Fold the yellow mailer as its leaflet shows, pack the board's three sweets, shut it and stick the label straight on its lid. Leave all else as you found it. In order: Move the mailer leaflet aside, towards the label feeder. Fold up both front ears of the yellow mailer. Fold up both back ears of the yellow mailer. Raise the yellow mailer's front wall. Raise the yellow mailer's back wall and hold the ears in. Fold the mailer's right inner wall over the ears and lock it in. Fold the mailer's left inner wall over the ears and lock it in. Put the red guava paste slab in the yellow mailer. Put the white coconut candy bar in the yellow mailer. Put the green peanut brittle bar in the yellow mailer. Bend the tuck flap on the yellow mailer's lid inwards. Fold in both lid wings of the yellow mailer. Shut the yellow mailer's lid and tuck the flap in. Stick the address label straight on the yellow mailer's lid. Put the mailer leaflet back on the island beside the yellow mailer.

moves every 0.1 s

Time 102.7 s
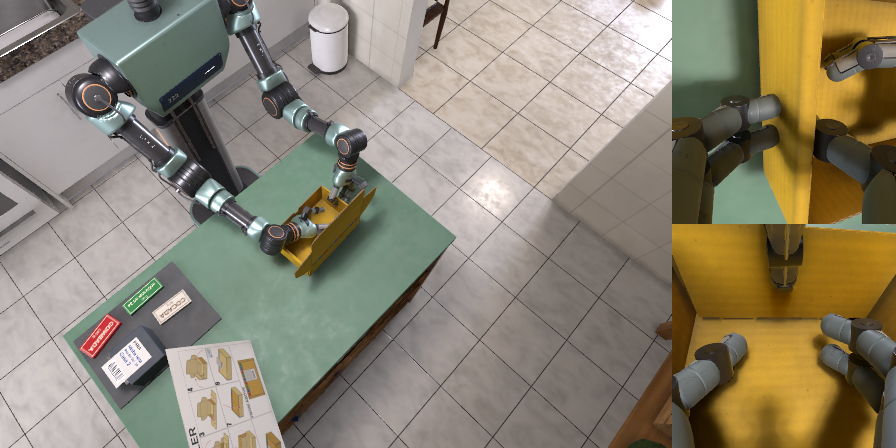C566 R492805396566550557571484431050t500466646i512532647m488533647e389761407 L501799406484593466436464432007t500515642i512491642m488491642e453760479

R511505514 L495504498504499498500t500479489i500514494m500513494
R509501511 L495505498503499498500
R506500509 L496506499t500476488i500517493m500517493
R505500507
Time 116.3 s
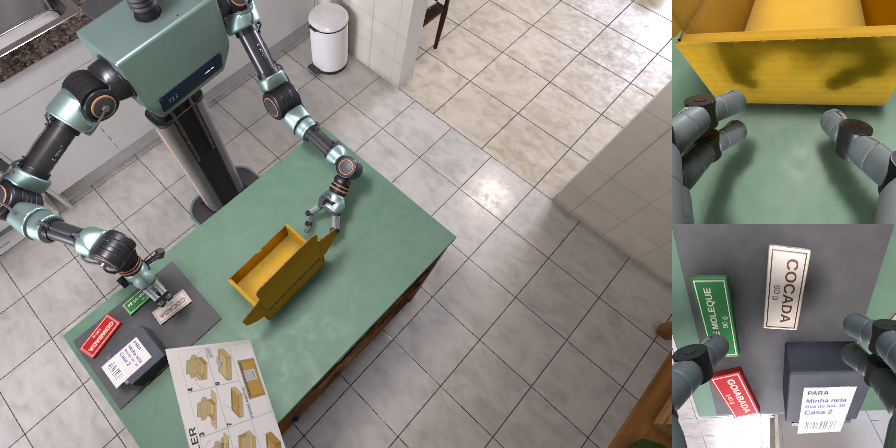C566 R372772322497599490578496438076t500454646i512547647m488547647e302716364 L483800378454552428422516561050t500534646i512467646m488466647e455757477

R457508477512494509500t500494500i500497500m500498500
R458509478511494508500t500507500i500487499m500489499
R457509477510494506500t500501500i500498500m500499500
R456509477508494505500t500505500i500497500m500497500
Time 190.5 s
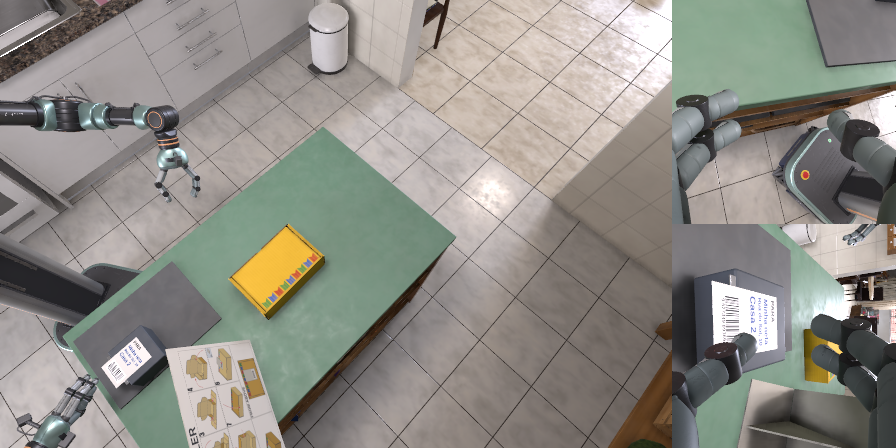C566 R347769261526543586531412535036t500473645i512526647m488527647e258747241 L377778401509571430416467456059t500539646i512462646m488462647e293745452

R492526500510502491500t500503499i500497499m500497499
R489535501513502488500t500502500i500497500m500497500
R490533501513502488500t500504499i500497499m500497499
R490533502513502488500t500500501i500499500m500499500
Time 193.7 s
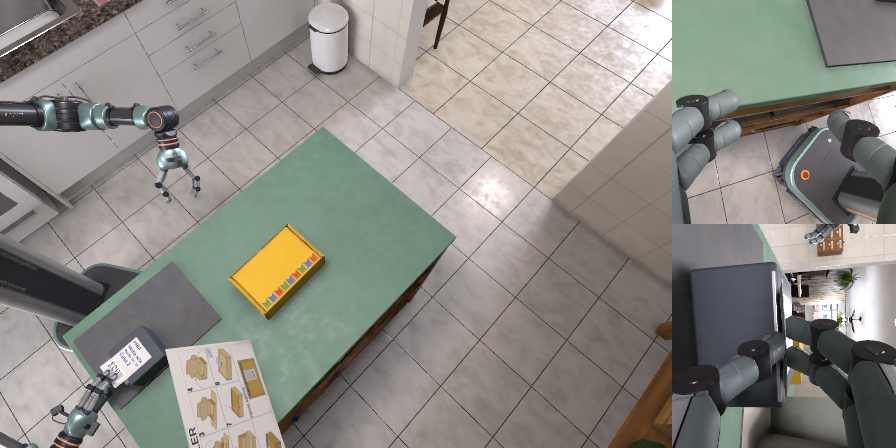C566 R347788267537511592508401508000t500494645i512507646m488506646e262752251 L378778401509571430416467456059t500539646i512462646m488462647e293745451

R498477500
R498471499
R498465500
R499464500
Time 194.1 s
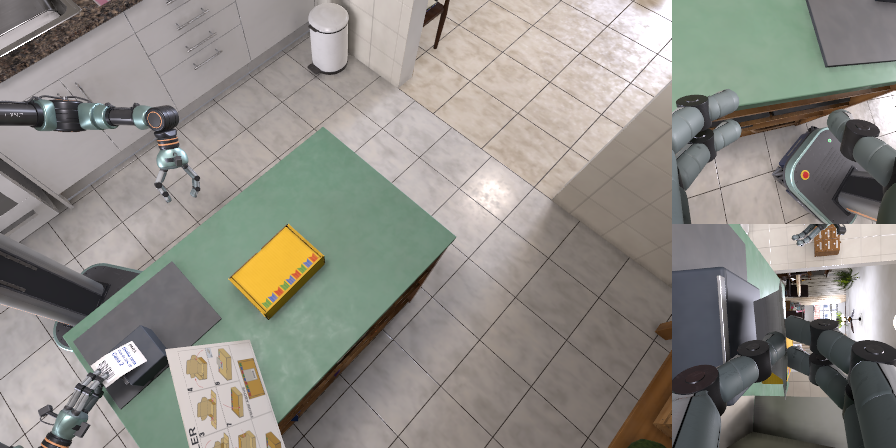C566 R347776267537511592508401509000t500494645i512507646m488506646e256753248 L377778401509571430416467456059t500539646i512462646m488462647e293745451

R499475501
R499490500
hold
hold
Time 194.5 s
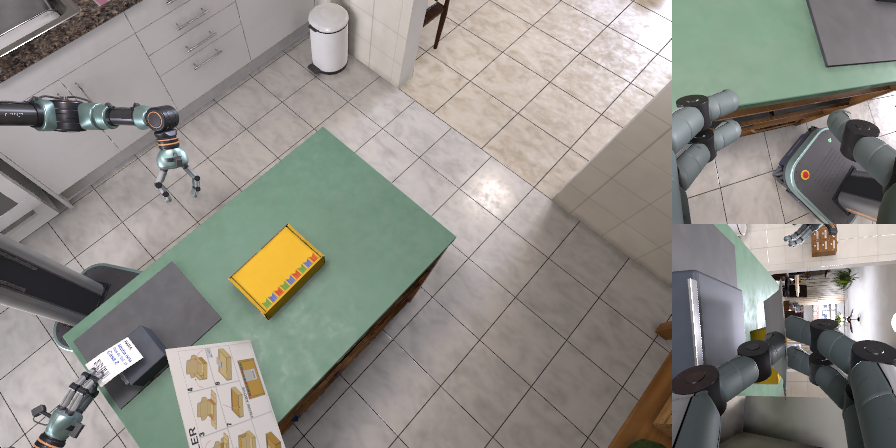C566 R347772267537511592508401509000t500494645i512507646m488506646e254752246 L378778401509571430416467456059t500539646i512462646m488462647e293745451

R499497500 L499496500
R498490500e502491500 L499490500e501491499
R498481500e502482500 L499481500e501482498
R498475500e502476500 L498475500e501477499
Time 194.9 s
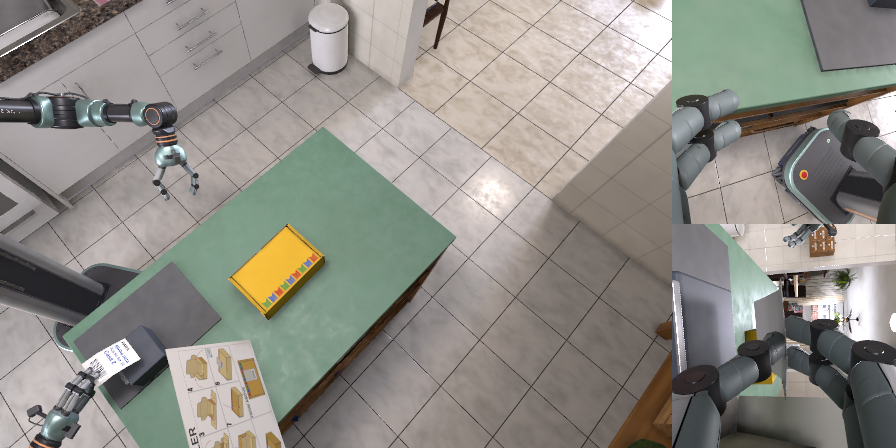C566 R347767267537511592508401508000t500494645i512507646m488506646e254748246 L378773401509571430416467456059t500539646i512462646m488462647e294741451

R499474501e501477500 L498474500e501477499
R499476501e502478500 L498477501e501478499
R499482500e503479501 L499482500e501480497
R499491500 L499491500
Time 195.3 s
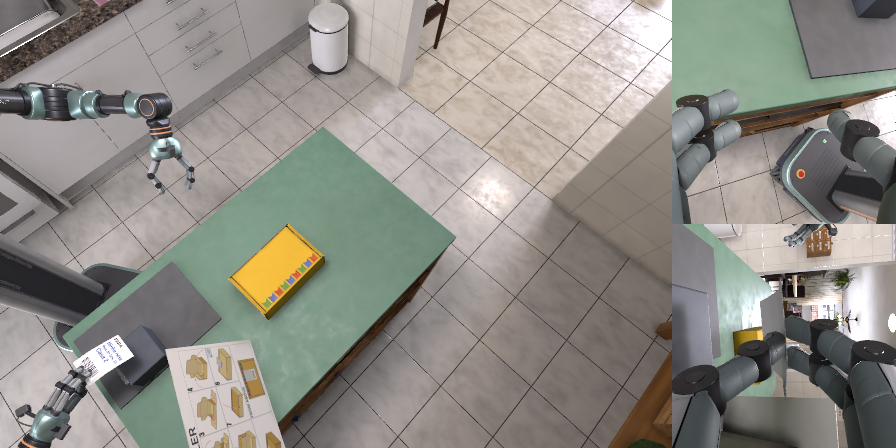C566 R347759267537511592508401509000t500494645i512507646m488506646e254739246 L377765401509571430416467456059t500539646i512462646m488462647e293732452

hold
hold
hold
hold
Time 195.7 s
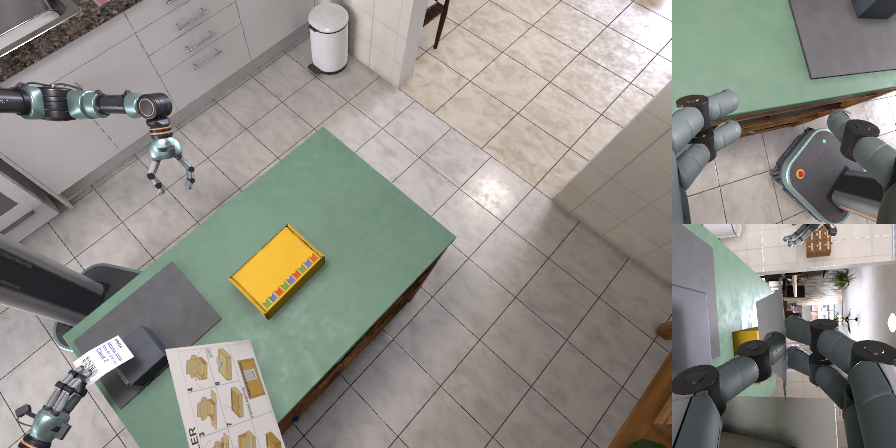C566 R347759267537511592508401508000t500494645i512507646m488506646e254739246 L378765401509571430416467456059t500539646i512462646m488462647e293731451

hold
B501503499
B503509497
B506515495
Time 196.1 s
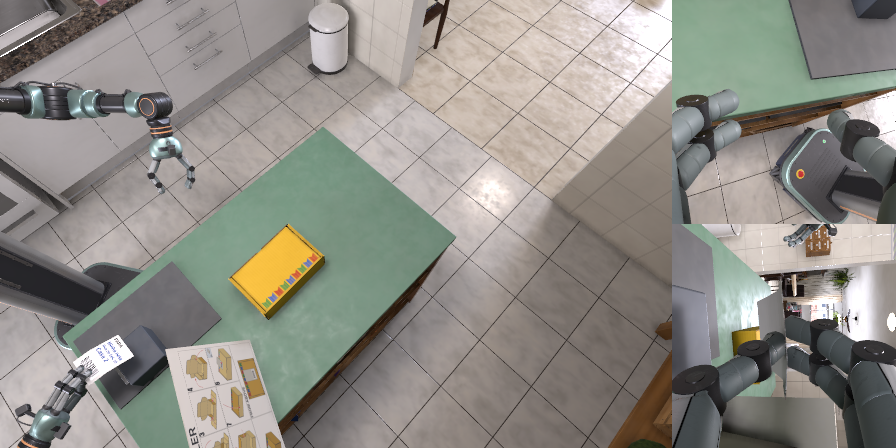C566 R347759268538511592508401508000t500494645i512507646m488506646e254739247 L378764401509571430416467457059t500539646i512462646m488462647e294731452

B509521492
B511527490
B513533488
B516539486
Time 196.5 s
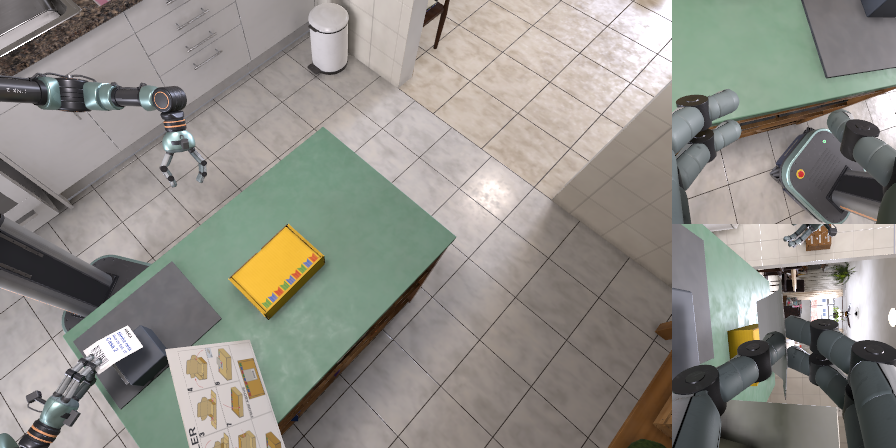C566 R352759275540511591508401508000t500494645i512507646m488506646e258739256 L387765408506571430415467459059t500539646i512462646m488462647e303732460

L499499502 B518544484
B520549482
B521553480
B523557478
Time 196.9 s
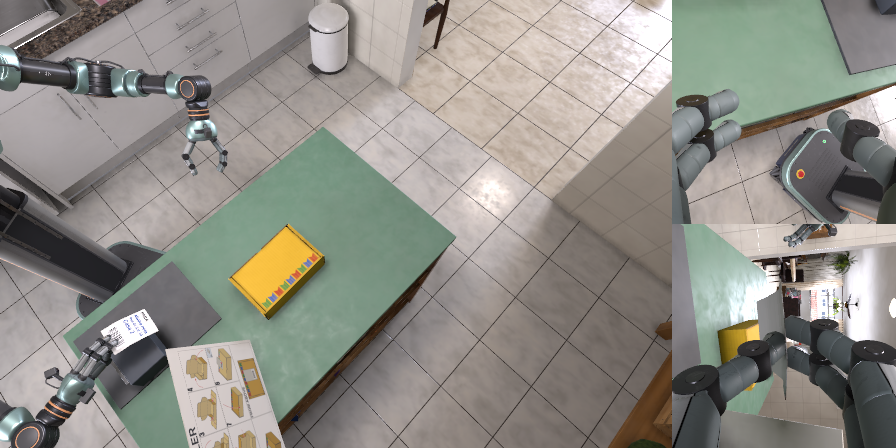C566 R361759287545511589509401508000t500494645i512507646m488506646e265739272 L403764418503571429413467464059t500539646i512462646m488462647e321731474

B525560478
B526564477
B528567476
B529569474
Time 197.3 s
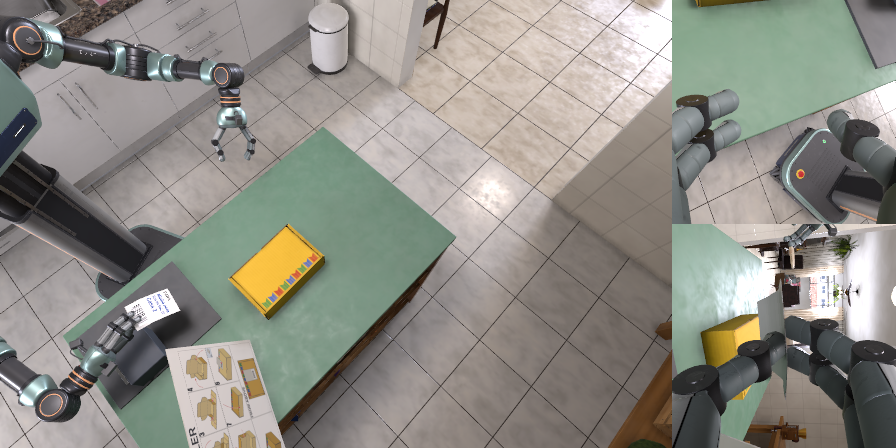C566 R372759302551511585509401507000t500494645i512507646m488506646e276739294 L423764430498571429411467470059t500539646i512462646m488462647e345731491

B529569474
B529570474
B529571474
B530572473
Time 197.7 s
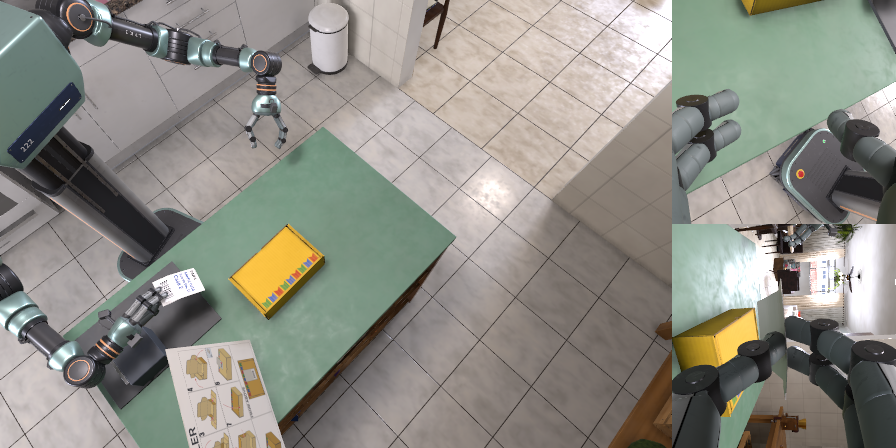C566 R387759318557511581510401506000t500494645i512507646m488506646e289739316 L447765441492571430409467477059t500539646i512462646m488462647e373731507

B530572473
B529570474
B528568475
B528568474
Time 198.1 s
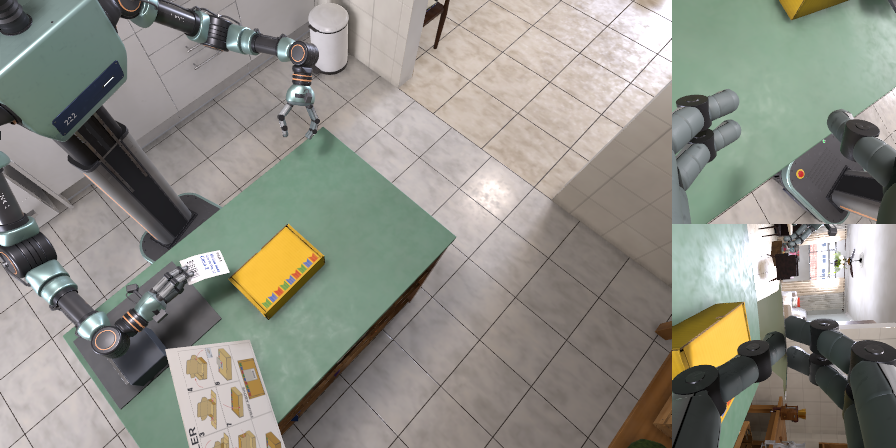C566 R402759332563511577510401506000t500494645i512507646m488506646e305739338 L471765451487571430407467483059t500539646i512462646m488462647e402731522

B527564476
B525561477
Rt500510495i500490495 B524558479
B521553480
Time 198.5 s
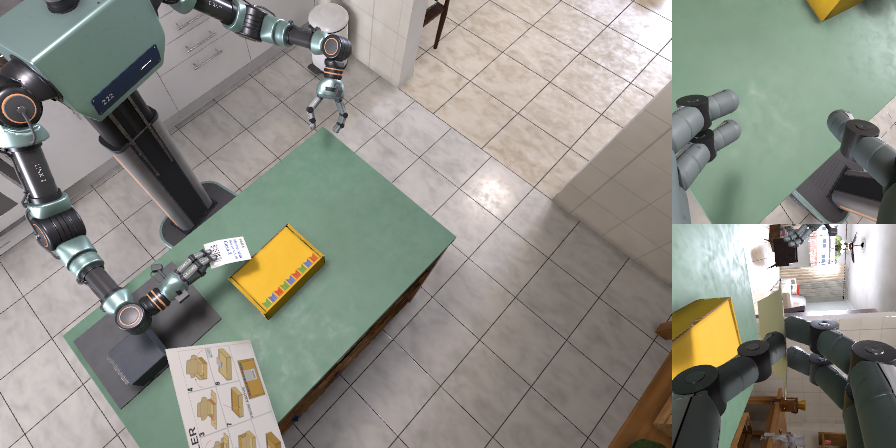C566 R416759344568511572511401505000t500494645i512507646m488506646e319739356 L492765457483571431406467489059t500539646i512462646m488462647e429731533

B520548482
B518544484
B516539486
B513533488
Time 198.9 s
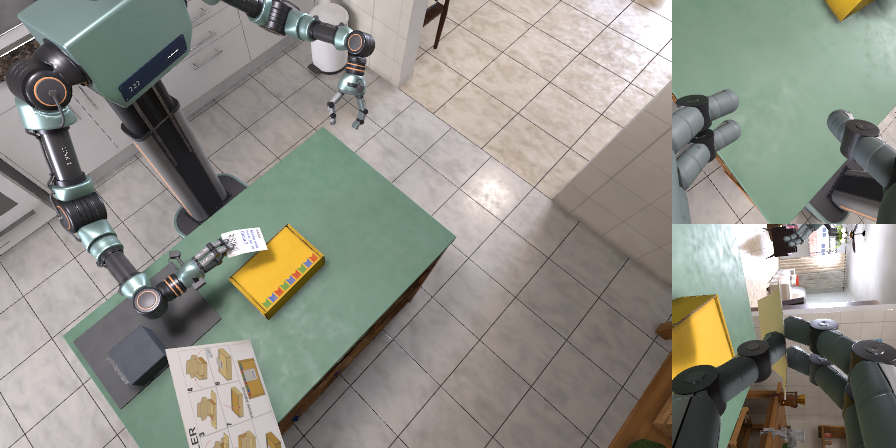C566 R426759351571511569511401505000t500494645i512506646m488507646e330739368 L507765461480571432406467494059t500539646i512462646m488462647e449731540

B510527490
B508521492
B506515494
B504508497
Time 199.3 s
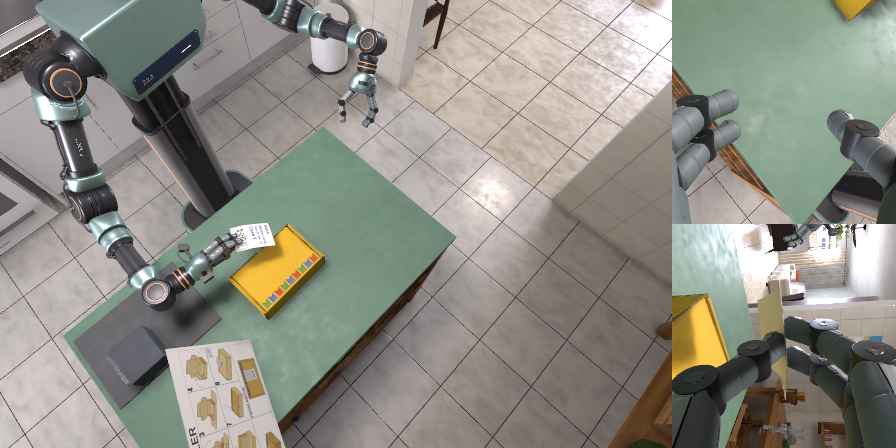C566 R430758354573511568511401504000t500494645i512506646m488507646e336739374 L514765463478571433406467496059t500539646i512462646m488462647e459731543

hold
hold
hold
hold
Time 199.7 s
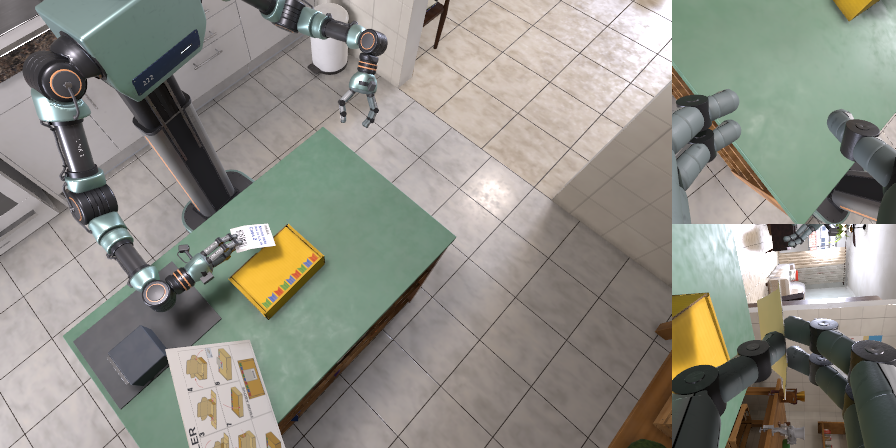C566 R430759354573511568511401504000t500494645i512506646m488507646e337739374 L514764462478571433406467496059t500539646i512462646m488462647e459731543

hold
R500499501
hold
hold
